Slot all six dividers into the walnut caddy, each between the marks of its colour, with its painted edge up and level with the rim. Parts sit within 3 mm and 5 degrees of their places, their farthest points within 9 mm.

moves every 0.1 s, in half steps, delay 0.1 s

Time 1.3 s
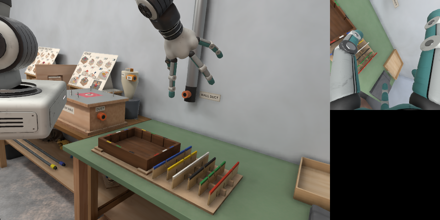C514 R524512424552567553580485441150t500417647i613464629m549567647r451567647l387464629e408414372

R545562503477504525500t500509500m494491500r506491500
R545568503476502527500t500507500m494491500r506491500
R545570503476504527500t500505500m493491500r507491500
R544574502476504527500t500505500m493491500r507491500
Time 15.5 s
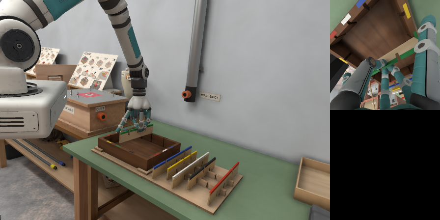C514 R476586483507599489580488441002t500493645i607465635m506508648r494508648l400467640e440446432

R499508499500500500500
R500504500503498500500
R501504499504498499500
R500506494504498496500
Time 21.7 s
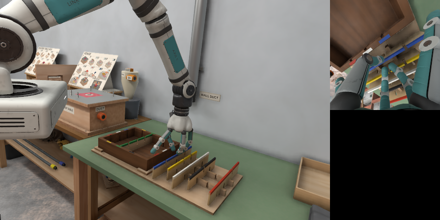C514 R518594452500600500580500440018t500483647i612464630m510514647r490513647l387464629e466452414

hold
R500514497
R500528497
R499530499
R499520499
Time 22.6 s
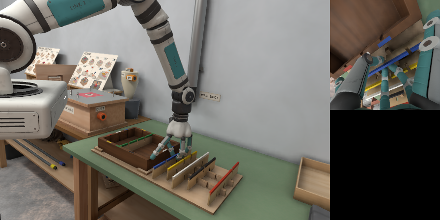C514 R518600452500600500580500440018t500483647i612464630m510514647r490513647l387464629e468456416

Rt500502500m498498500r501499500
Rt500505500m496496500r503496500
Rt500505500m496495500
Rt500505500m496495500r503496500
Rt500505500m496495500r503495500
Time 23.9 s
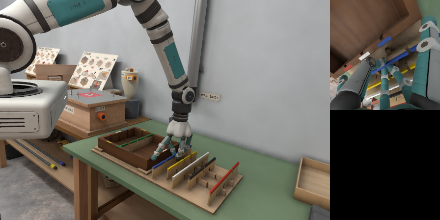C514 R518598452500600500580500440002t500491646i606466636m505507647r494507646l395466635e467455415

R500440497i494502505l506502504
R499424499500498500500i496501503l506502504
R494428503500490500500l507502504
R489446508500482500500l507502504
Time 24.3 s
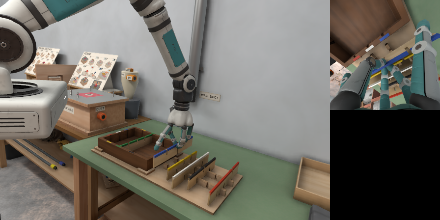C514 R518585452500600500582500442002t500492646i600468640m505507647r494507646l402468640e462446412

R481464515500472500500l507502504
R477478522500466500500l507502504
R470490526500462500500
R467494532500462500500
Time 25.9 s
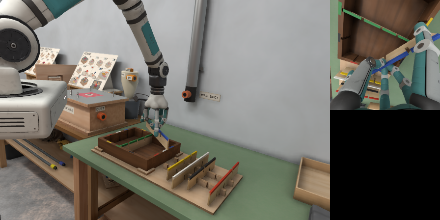C514 R492580480502600500589498545002t500492646i595469643m505507647r494507646l411471645e447443424

R466496534500464500500i496501502
R467498532500464500500i496501502m483478479
R470502529500462500500
R474504522500464500500
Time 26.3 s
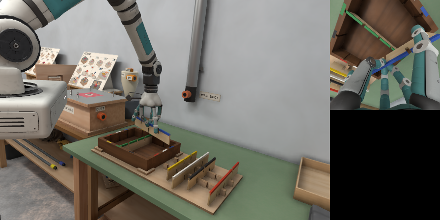C514 R485580487502600500574498567002t500492646i590471645m505507647r494507646l411471645e444444427

R481508515500468500500
R487510510500476500500
R493512504500486500500
R497512500
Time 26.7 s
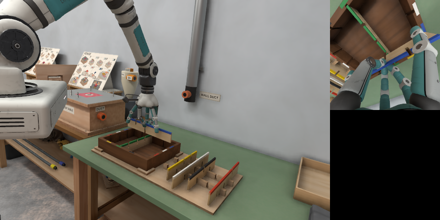C514 R482583490502600500560499580002t500492646i589471645m505507647r494507646l411471645e443446430

hold
hold
hold
hold
hold
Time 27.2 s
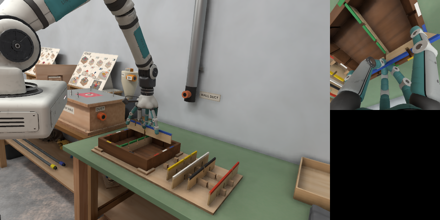C514 R482584490502600500560499580002t500492646i589471645m505507647r494507646l411471645e444447430

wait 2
R496504499497500497500
R496508499494498494500
R496510499
R497510497497500497500
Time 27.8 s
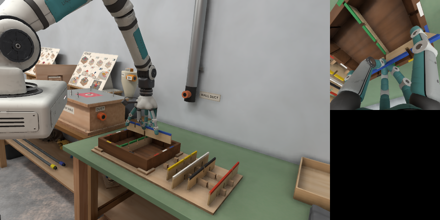C514 R482586490505600497559499580002t500492646i589471645m505507647r494507646l411471645e443448432

R496508499
R497504500501500501500
R500504500503498503500t500525481m483477478r513481484
R501506499504498504500
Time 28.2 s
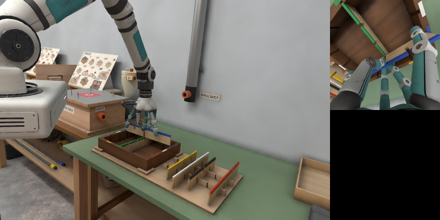C514 R481588490504600497559500581002t500492646i589471645m505507647r494507646l411471645e443450433

R503508497
R501510496
R500512497501500501500
R499512496
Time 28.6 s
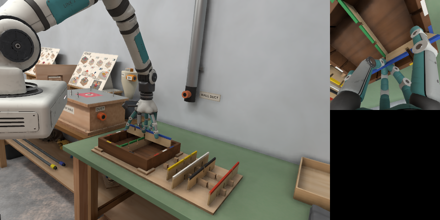C514 R482590490502600499559500581002t500492646i589471645m505507647r493507646l411471645e445451433

R499512496
R497508497
R499502499
hold
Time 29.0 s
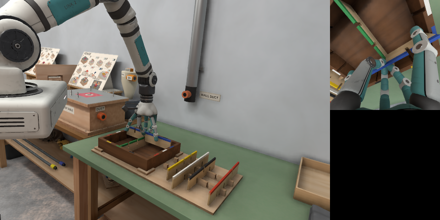C514 R482593490502600499559500581002t500492646i589471645m505507647r494507646l411471645e445452434

hold
Rt500514491m491487490r507490493
Rt500501500m500499500r500499500
Rt500499500m500501500r500501500
hold
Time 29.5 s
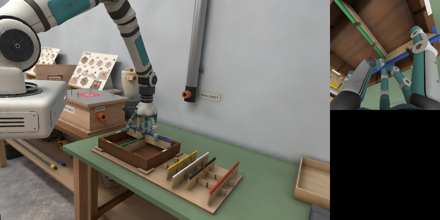C514 R482593490502600499559500581005t500490647i589471645m506508648r493508647l411471645e445452434

Rt500500499m500500499r500500499
Rt500500499m500500499r500500499
Rt500496499i502500499m502503499r498503499l498499499
Rt500493500i512496493m504505499r498504500l488496493
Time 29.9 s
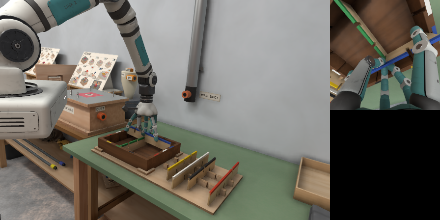C514 R482593490502600499559500581008t500488646i589471645m507510647r492509646l411471645e445452434

Ri515495491r498504500l482494489
Rt500497501i516495490l483494488
Ri512496491m501501500l489496491
Ri509497492
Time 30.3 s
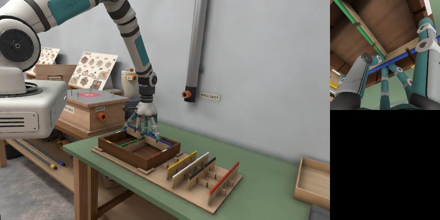C514 R482593490502600499559500581018t500482647i607465635m510514647r490513646l394465635e445452434

Ri506498495l492498493
R499494499
R499488499l493498494
R499478496
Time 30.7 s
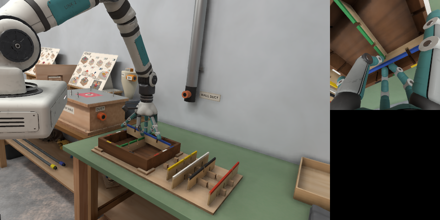C514 R482592490502600499559500581018t500483647i613463629m510514647r490513646l387463630e445452434

R496474493501502501500
R492478489503504503500
R489488486
R490496487
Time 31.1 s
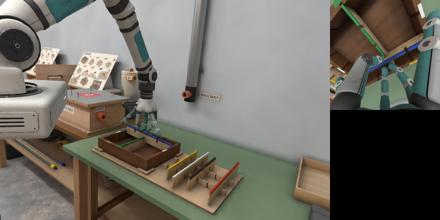C514 R481588488501600500560499580018t500483647i612463630m510514647r490513646l387463629e444448431

R492508491
R496520496
R497526497
R499534493499500501500
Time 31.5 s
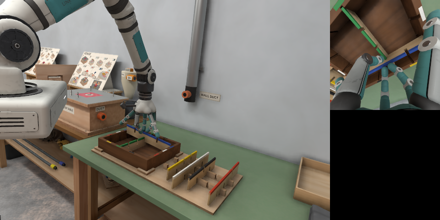C514 R480590489501600501560498580015t500483647i612463630m509510644r490512645l387463629e444449432

R496542490m502505504
R492550489m503508505r500504503
R489552486m504511507r499506505
R487550484m507514509r499508507
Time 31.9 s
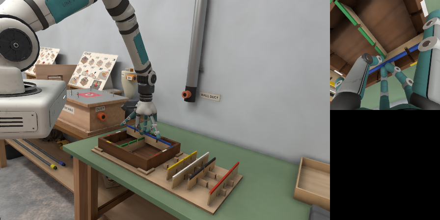C514 R480593488502600501560498580011t500483647i612463630m507508643r493510643l387463629e445451433

Rm506512508r497507507
Rm506509505r496505504
R497518494m507509505
Rt500498502r495506504
Rt500497502m507510505
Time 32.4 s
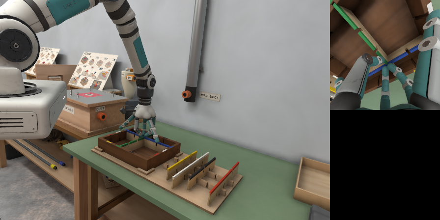C514 R480595488501600501560499580015t500485646i612463630m508513646r492513646l387463629e446452434

Rm508510505r494506504
Rt500496502
Rm508509505r493507504
Rm508509505
Rt500495502m509509505r492507504
hold
Rt500495502r493507504
R497512494
R496496493
R497480491499504501500t500496502r494507503
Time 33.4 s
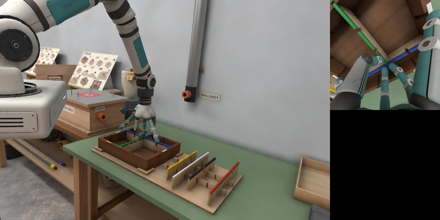C514 R480594488501600501560499580021t500482647i612463630m511515647r489515647l387463629e445452433

R504474487500512500500t500501500
R513474479500522500500t500503499m497497498r503497498
R519482468500530500500m494493496r505494497
R526488461500536500500t500502499m494492496r505494497
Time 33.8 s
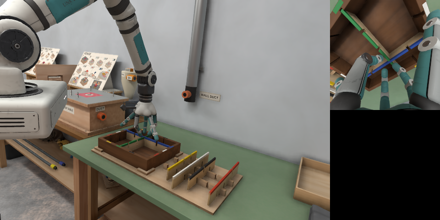C514 R482590485501600500569499573029t500482647i612463630m515520650r486519649l387463629e446448430

R530494454500538500500
R533496451500538500500
R533498448500538500500
R533500448500538500500
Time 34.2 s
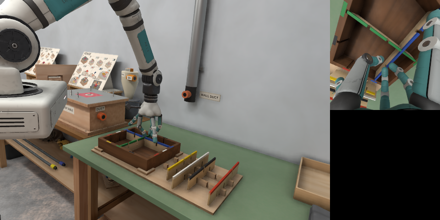C514 R488589475500600500586500551019t500483647i612463630m511514647r489514647l387463629e450446425

R533498448500538500500m499500500
R533498448500538500500
R535498447500536500500
R535498447500536500500
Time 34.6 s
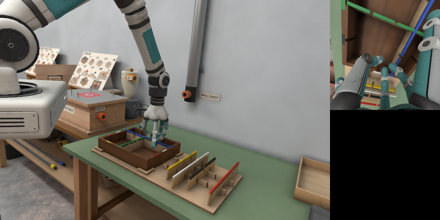C514 R496589464500600500597500524019t500483647i612463630m510514647r489514647l387463629e454444419

R533498448500538500500
R533500448499538499500
R533500448499538499500
R535498450500536500500
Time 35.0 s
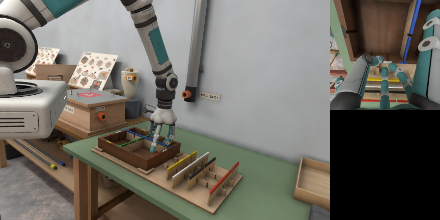C514 R503589454500600500600500497019t500483647i612463630m510514647r489514647l387463629e458444414

R535498450500536500500
R533498448500538500500
R533498448500538500500
R532500449501538499500
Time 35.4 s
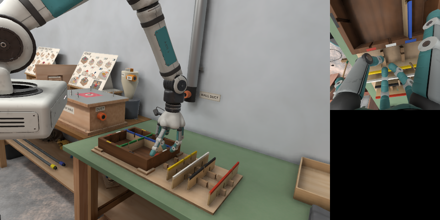C514 R511589443500600500595500469019t500483647i612463630m510514647r489514647l387463629e462444408

R529504455499536499500
R522508465499534499500
R514512475500530500500
R509516483500522500500
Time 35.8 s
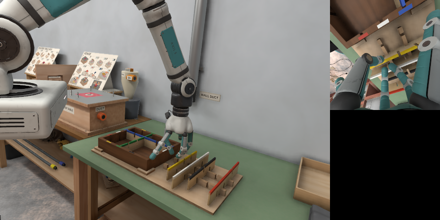C514 R517591435500600500584500445019t500483647i612463630m510514647r489514647l387463629e466445405

R504514490
R500510497
R499504499
hold
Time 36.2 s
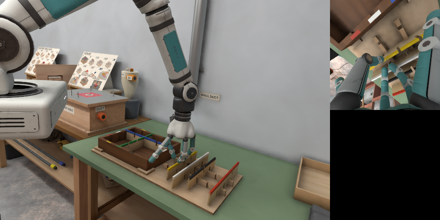C514 R518594433500600500580500440019t500483647i612463630m510514647r489514647l387463629e467447405

hold
R497514497
R499528499
R499530499
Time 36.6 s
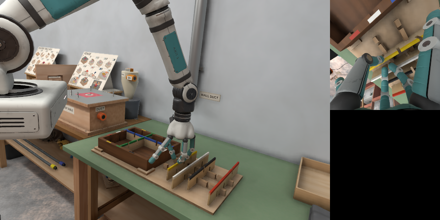C514 R517596433500600500580500440019t500483647i612463630m510514647r489514647l387463629e468449406

R499520499
R499508499
hold
hold
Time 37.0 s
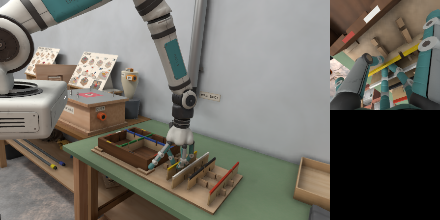C514 R517600434500600500580500440019t500483647i612463630m510514647r489514647l387463629e470451407

Rt500502500m499498500r502499500
Rt500505500m497495500r504496500
Rt500505500
Rt500505500m496495500r503495500
Rt500505500m496495500r503495500
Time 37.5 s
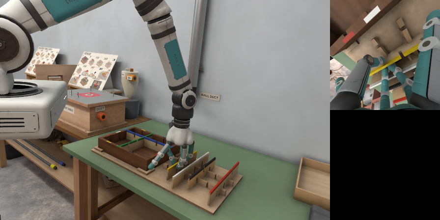C514 R517600434500600500580500440010t500487647i612463630m508510647r492511647l387463629e470451407

Rt500505500m496495500r504495500
Rt500501499m497496500r505494501
Rt500507496m495493495r505494496l501500501
Rt500517488i497501502m489486488r510487488l503501503
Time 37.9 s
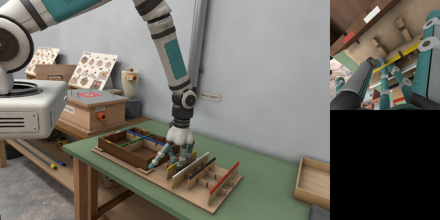C514 R518600434500600500580500440005t500489648i612463630m507508649r493508650l387463629e470451407

Rt500527480i494502505m484479480r515480479l506502506
R500496497t500528479i494502505m484479480r516480480l507502506
R499482496i494502505l507502506
R497464497i494502505l506502505
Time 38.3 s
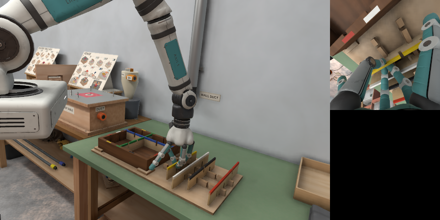C514 R518599433500600500580500440002t500491646i607465634m505507647r494507647l393465634e469450406

R499440499i494502505l506502505
R499424499i494502504m484478480
R499426499500488500500i494502504
R499440499500472500500
